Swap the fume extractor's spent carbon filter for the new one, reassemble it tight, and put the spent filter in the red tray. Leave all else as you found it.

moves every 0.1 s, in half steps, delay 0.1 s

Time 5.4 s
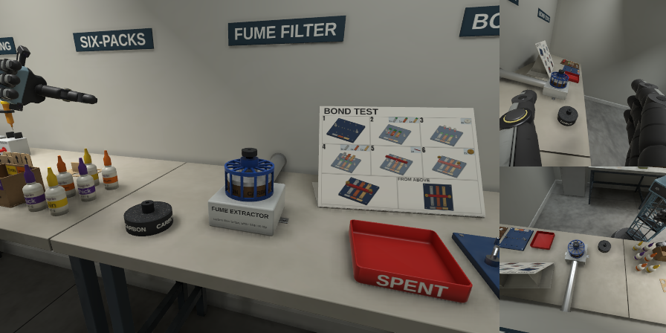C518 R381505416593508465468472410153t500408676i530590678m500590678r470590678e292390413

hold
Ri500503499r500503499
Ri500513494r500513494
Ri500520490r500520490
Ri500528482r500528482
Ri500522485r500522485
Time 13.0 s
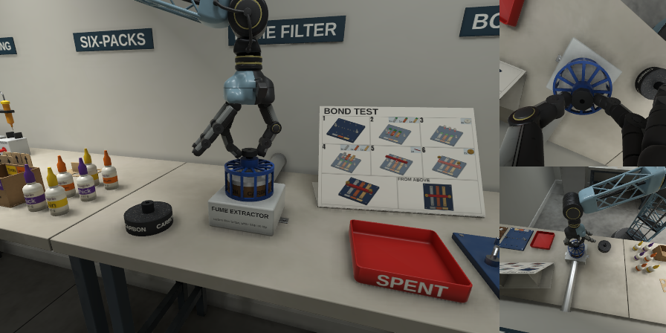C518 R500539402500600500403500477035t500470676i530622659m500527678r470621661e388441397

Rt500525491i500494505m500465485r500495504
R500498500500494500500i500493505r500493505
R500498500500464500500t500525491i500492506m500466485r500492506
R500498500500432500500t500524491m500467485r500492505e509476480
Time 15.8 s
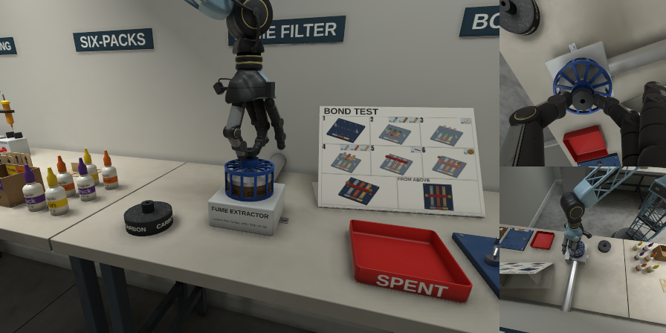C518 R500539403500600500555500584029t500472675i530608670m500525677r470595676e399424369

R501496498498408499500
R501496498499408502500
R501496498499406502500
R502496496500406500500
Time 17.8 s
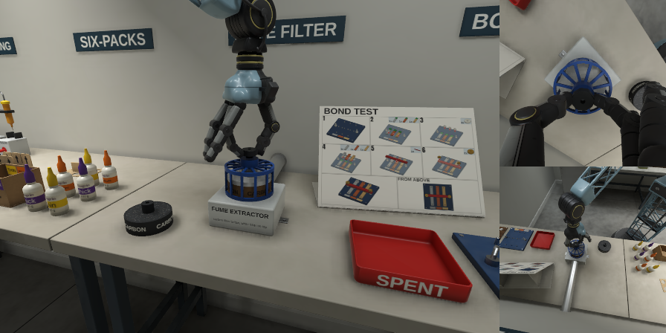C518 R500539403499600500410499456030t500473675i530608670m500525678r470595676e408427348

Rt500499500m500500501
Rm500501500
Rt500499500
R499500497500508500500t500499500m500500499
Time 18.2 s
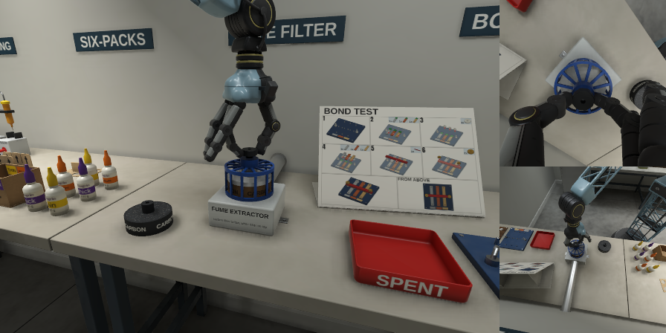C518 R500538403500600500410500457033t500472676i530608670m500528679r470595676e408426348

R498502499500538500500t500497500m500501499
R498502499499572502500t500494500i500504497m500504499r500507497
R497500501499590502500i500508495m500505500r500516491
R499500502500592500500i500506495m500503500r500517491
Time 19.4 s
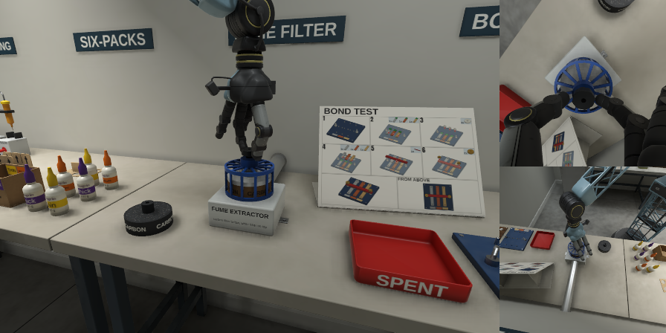C518 R500538403500600500461500592044t500465676i530625657m500532678r470624658e403423360

R500500500499590502500
R500500500499592502500
R500500500500592500500r500502498
R500498500501590498500
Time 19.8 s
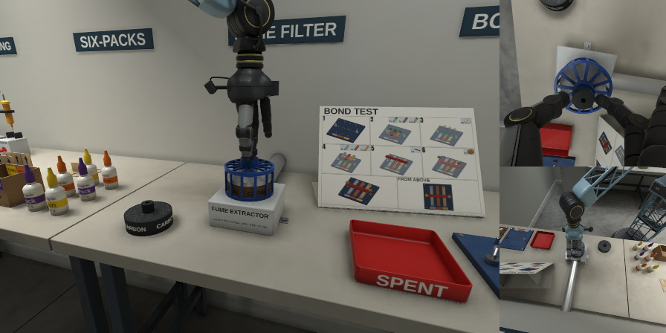C518 R500538402499600499526501597044t500465676i530624657m500532678r470623658e401424365

R500498500500590500500
R500500500500590500500
R500502500500590500500
R498498499500592500500
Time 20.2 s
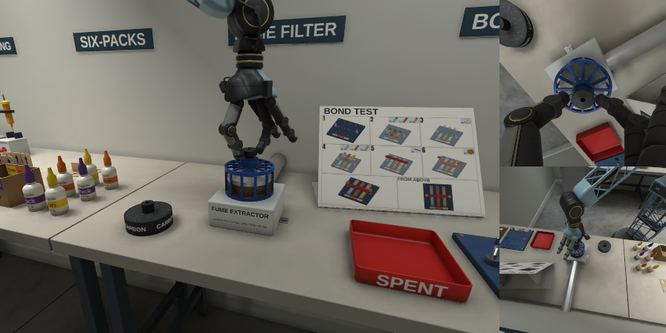C518 R500538402500600500580501560044t500465676i530624657m500532678r470623659e399424369

R498500499500592500500
R500500500500590500500
R500500500500590500500
R500500500500590500500
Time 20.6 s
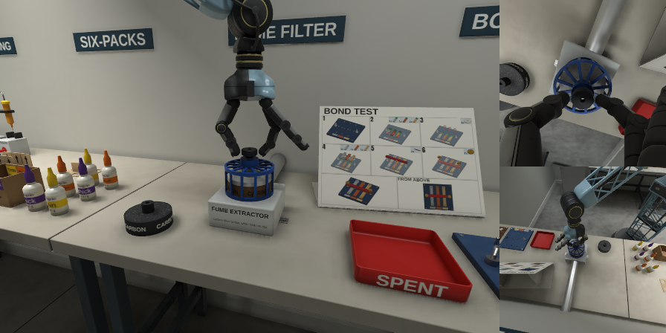C518 R500538402500600500600500497044t500465676i530624657m500532678r470623659e397425374

R500500500500592500500e486510527
R500500500500592500500
R500500500500590500500
R500500500500590500500
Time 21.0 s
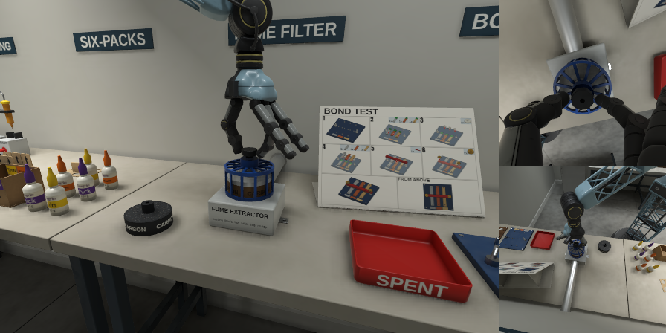C518 R500538402500600499576500436044t500465676i530624657m500532678r470623659e395427379

R500500500500590500500
R499500502500590500500
R500500500500592500500
R499500497500592500500
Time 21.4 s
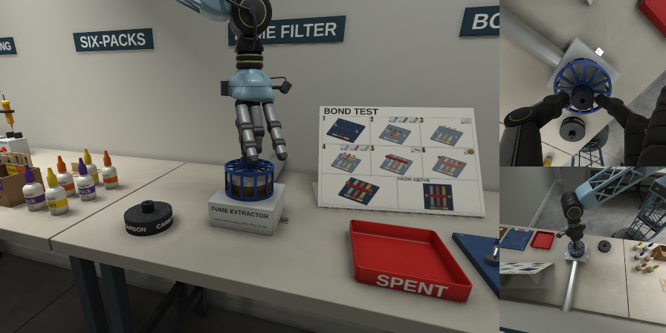C518 R500538403500600500521500402044t500465676i530624657m500532678r470623659e393429383

R500500500500590500500e488514523
R499500502500590500500
R500502500500590500500
R499502497500590500500e487524529
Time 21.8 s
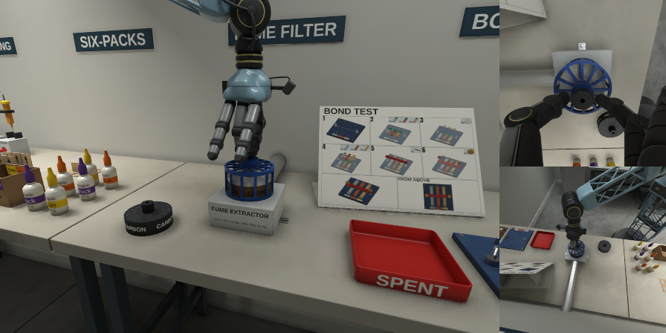C518 R500538403500600500456500410044t500465676i530624657m500532678r470623659e392432387

R499500497500588500500e482544547
R499500502500572500500e483548545
R499502502500538500500
R501500498
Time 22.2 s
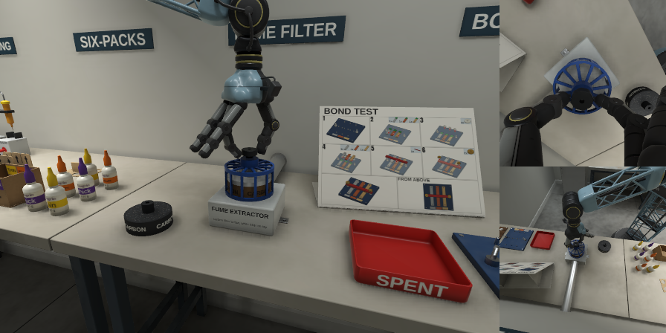C518 R500538403500600500412500452044t500465676i530624657m500532678r470623659e388439395

hold
hold
R499502502500496500500t500503500m500498500r500502498
Rt500504500m500496500
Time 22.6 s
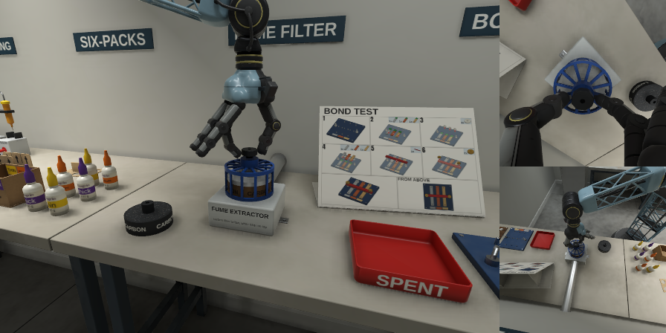C518 R500538402500600500410500457044t500465676i530624657m500532678r470623659e388440396

R498500499500496500500t500504500
Rt500504500m500496500
R501500498t500504500m500496500
R501500498500494500500t500504500m500496500
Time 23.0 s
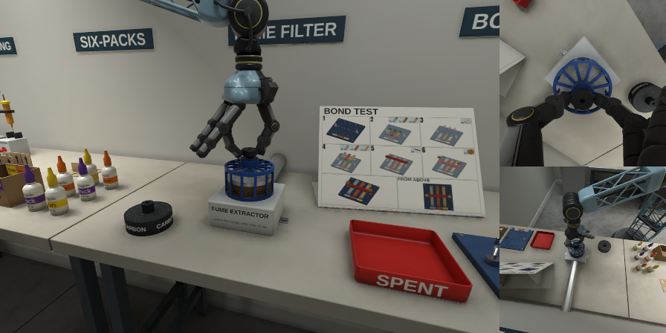C518 R500538403500600500411500454036t500469676i530624657m500528678r470622659e388440396

R501500498498464499500t500502499m500497499r500502498e511476479
R501498498498430499500t500510497i500497502m500484495r500499500e520452454
R501498498500412500500t500518494i500493506m500472489r500496503e522452449
R500496500500408500500t500521492i500492506m500469487r500493505
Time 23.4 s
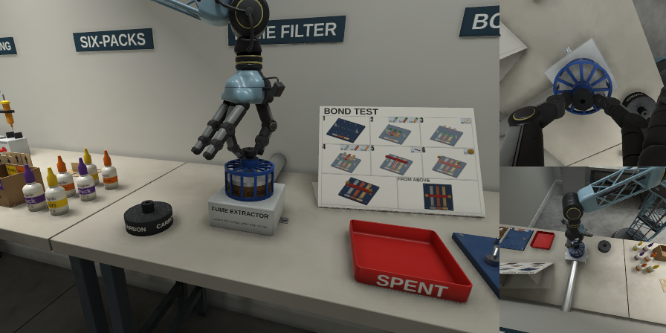C518 R500538402500600499425499434032t500471675i530624658m500526677r470621660e390435391

R500496500500408500500t500521493i500492506r500494505
R500496500500408500500t500520493i500492506m500472488r500496503
R500496500500410500500t500518494i500492505m500473489r500498501
R500496500500410500500i500492505m500474490r500498501
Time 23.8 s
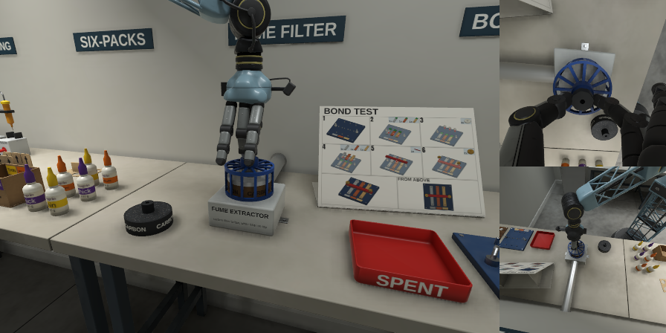C518 R500539402500600499483499401030t500472675i530614665m500525677r470611668e393430385

R500496500500408500500t500517494i500492505m500475490r500498501
R500496500500408500500t500516495i500492505m500475491r500495503
R500496500500410500500i500492505m500476491r500494503
R500496500502410501500i500492504
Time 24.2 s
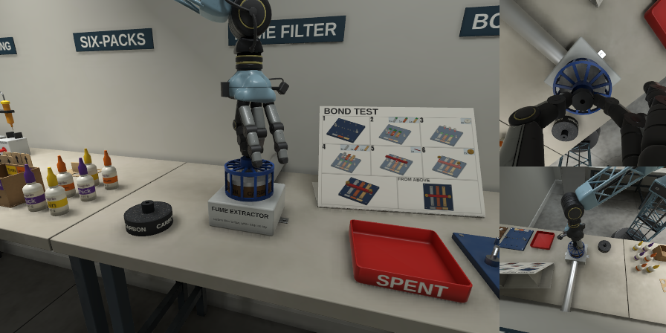C518 R500539402500600499548499412030t500472675i530605671m500525677r470608670e394428381

R500496500502408501500t500515495m500476491r500496502
R500496500500408500500i500496502m500477491r500495503
R498496499500410500500i500497501m500477492r500494503
R498496499500410500500m500478492r500496502
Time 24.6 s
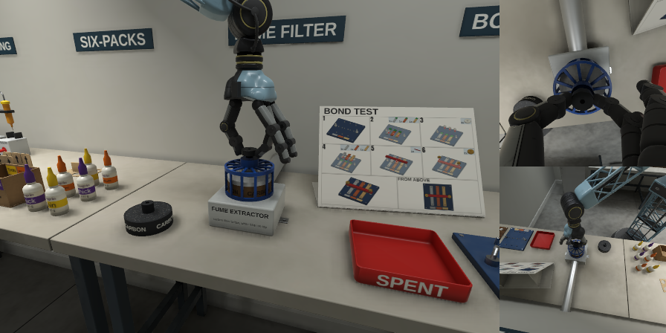C518 R500539403500600499592500460030t500472675i530597675m500525677r470601673e396426375

R500496500500408500500t500514496e508494482
R500496500500408500500r500498500
R500496500500408500500
R498496499500410500500
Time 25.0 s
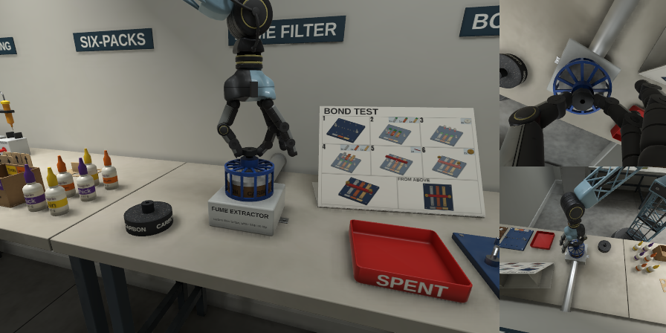C518 R500538403500600499597500526030t500472675i530595676m500525678r470597676e398424371

R498496499500410500500m500479493r500499501
R498496499500408500500t500513496m500480493
R500496500500408500500
R500496500500406500500t500512496m500480493r500499500
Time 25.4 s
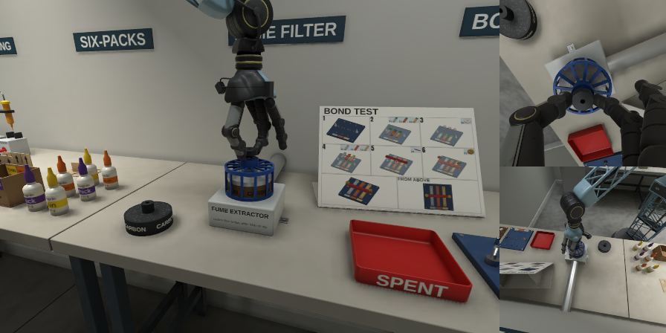C518 R500538403500600500560500580030t500472676i530595676m500525678r470595676e400423366

R498496499500406500500m500481493
R499496497500406500500
R499496497498408499500
R498496499498408499500
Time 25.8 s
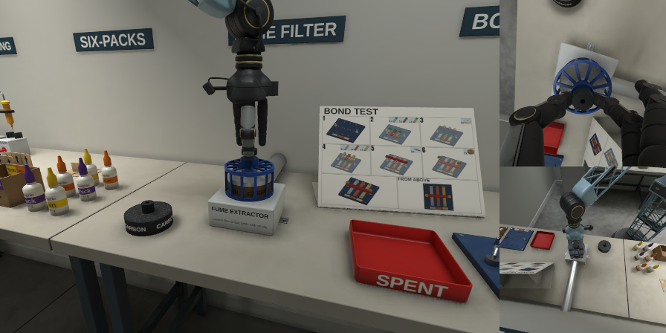C518 R500538403500600500496500600030t500472676i530595676m500525678r470594676e403423360

R498496499500410500500
R501496498500410500500
R499496497500408500500
R499496497498408499500
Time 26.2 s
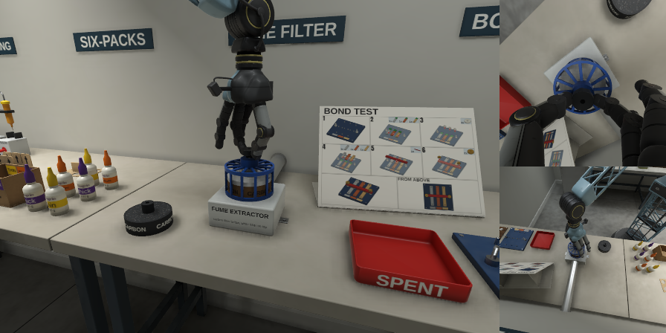C518 R500538403500600500435500576030t500472676i530595676m500526678r470594676e405424355

R501496498500408500500
R499496497500410500500
R498496499500410500500
R499496497498408499500
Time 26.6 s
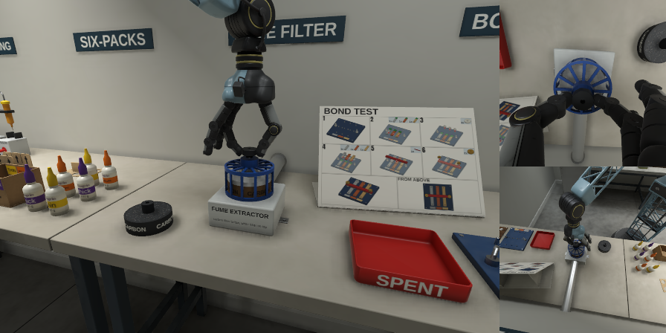C518 R500538403500600500402500519030t500472676i530595676m500525678r470594676e407425350

R499496497500408500500
R499496497500432500500
R501496498501468498500
hold
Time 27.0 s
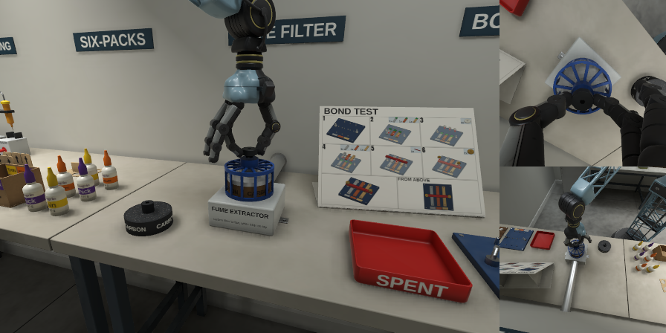C518 R500538403499600500409499459030t500472676i530595676m500525678r470594676e409427346

hold
R501496498500504500500t500509498m500487496
R499496497500506500500t500502499m500496499
Rt500499500m500501500
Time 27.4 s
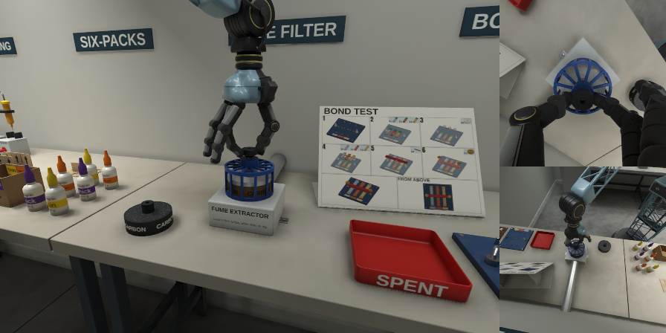C518 R500538403500600500410500457031t500472676i530595676m500525678r470594676e409427345

hold
Rm500501500
R500498500500506500500t500499500m500501500
R499500502500538500500t500497500m500503500e495496517
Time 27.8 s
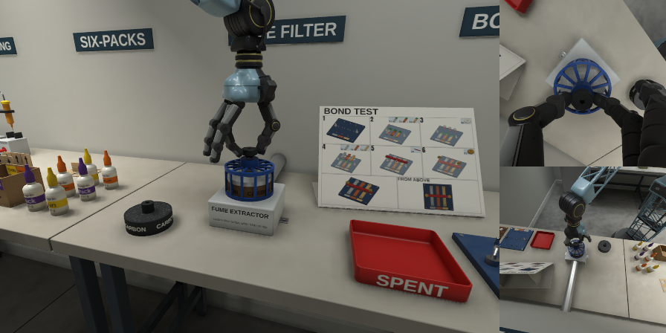C518 R500538403500600500409500458034t500470676i530595676m500527678r470594676e409427345

R499500502500572500500t500495500i500511494m500506500r500511494
R499500502500588500500i500517491m500505500r500520489
R500500500500590500500i500517491m500503500r500520489
R500500500500592500500t500499500i500515490r500515490
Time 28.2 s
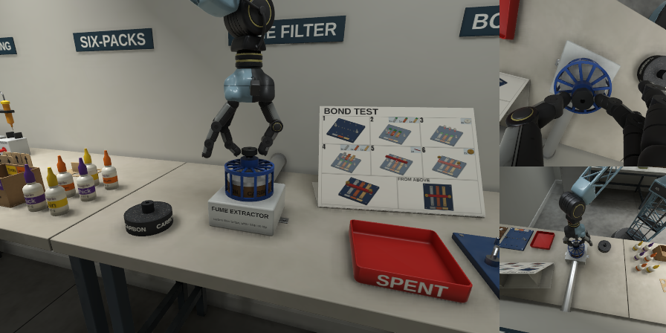C518 R500538403500600500400500500043t500466676i530603672m500532678r470603672e407425349

R498500499500592500500i500514490r500512491
R500498500500590500500i500511491r500509492
R501498498500590500500i500507494r500507494
R500500500500592500500i500502498
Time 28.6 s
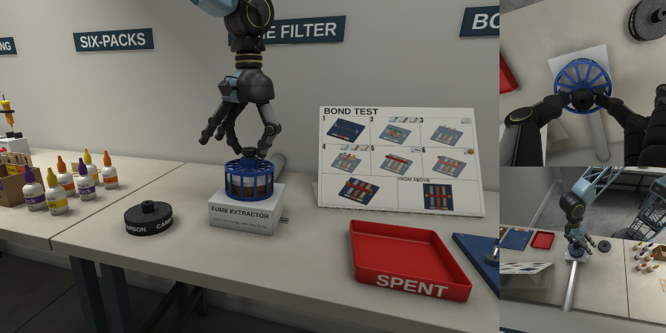C518 R500538403500600500421500562044t500465676i530622659m500532678r470621660e405424354

R499500502500592500500
R500500500500590500500i500503497r500501499
R500500500500590500500i500505496
R499500497500592500500
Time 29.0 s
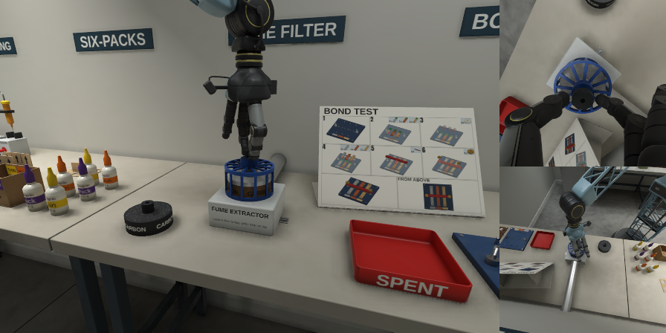C518 R500538403500600499476501597044t500465676i530621661m500532678r470624657e403423359

R500498500500594500500
R500500500500594500500
R499500502502592501500
R500500500500590500500e487502529
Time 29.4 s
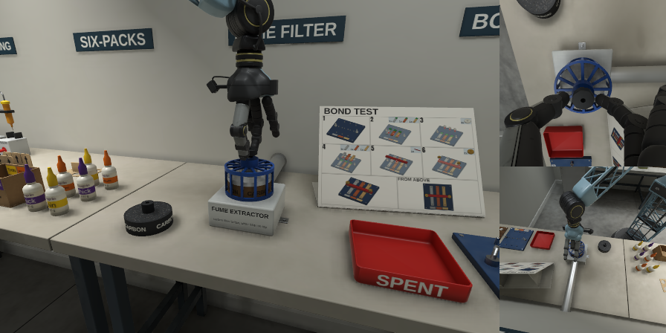C518 R500538403500600499543501590044t500465676i530623659m500532678r470624657e401423364

R500498500500590500500
R499500502500592500500
R500500500500592500500
R499500497500590500500
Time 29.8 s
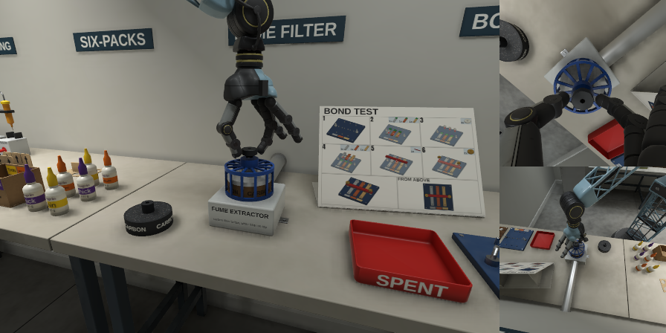C518 R500538403500600500590501544044t500465676i530623659m500532678r470624657e399424370

R500500500500590500500
R500500500500590500500
R500500500500590500500
R498500499500592500500
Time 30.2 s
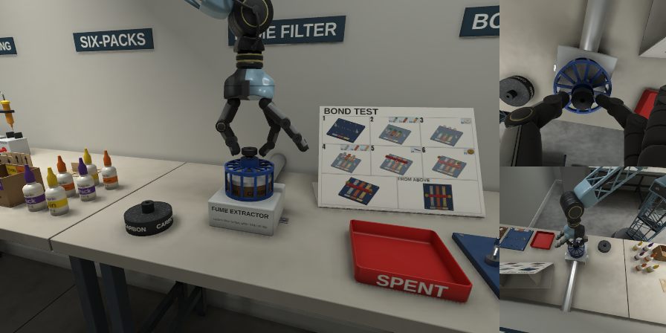C518 R500538403499600500598500479044t500465676i530623659m500532678r470624657e397425374

R499500497500592500500
R500500500500590500500
R500500500500590500500e488512528
R500500500500590500500
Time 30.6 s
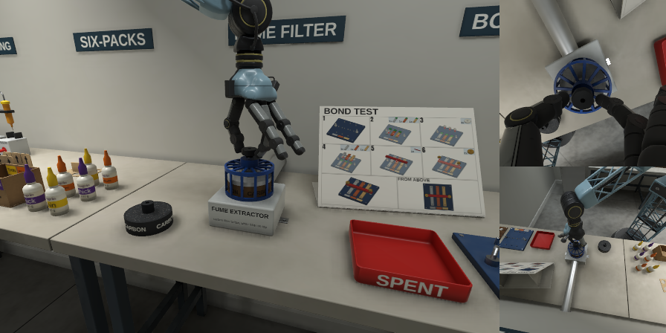C518 R500538402499600500564500423044t500465676i530623659m500532678r470624657e395426378

R500500500500590500500
R500500500500592500500
R500502500500592500500
R500502500500590500500
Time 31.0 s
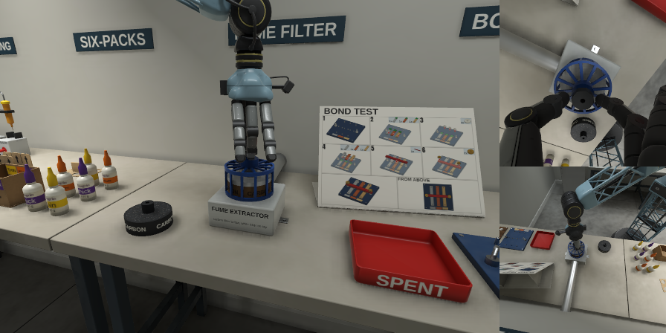C518 R500538402500600500502500400044t500465676i530623659m500532678r470624657e393429383

R500500500500590500500
R501498498500592500500
R500500500500592500500e490524528
R498502499499590502500e484542543
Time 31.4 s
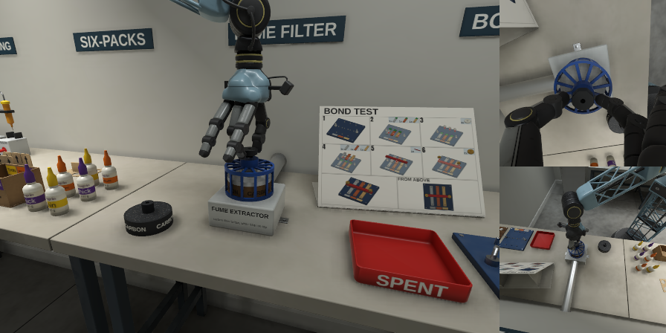C518 R500538402500600500440500420044t500465676i530623659m500532678r470624657e392431387

R499502502499566502500e483542540
R499500502500532500500
hold
R501500498
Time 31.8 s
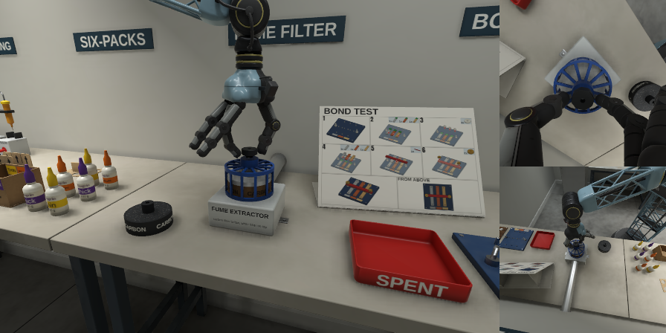C518 R500538403500600500410500457044t500465676i530623659m500532678r470624657e389438394

Rt500501500m500499500
R500500500500498500500t500504500m500496500
R499500497500496500500t500505500m500495500
R500500500500496500500t500505500m500495500
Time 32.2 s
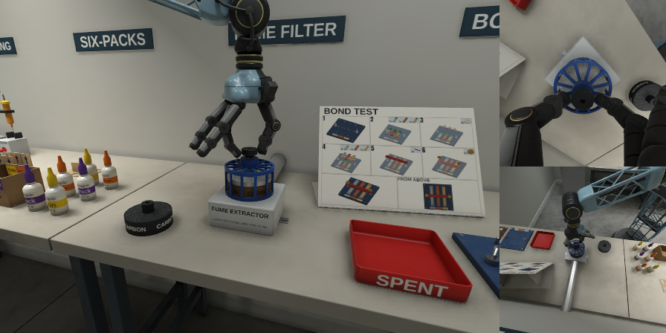C518 R500538403500600500410500457043t500466676i530623659m500532678r470624657e389438394

Rt500505500m500495500
R500500500t500503499i500501499m500496499r500500501
Rt500511496i500499501m500483494r500498502
R499500497500476500500t500518493i500495504m500472488r500493506e503486488
